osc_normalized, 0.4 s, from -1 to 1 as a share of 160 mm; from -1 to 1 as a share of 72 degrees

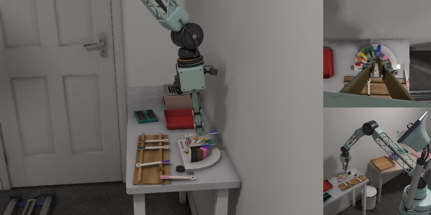R 942 218 109, 14 -2 -99, -16 -99 0, 10. Base. Camera 723 -995 649, 6 93 -35, 100 -8 -2

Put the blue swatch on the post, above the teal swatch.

[0.000, 0.000, -0.013, 0.000, 0.000, 0.000, 0.91, 0.000, 0.000, 0.000]
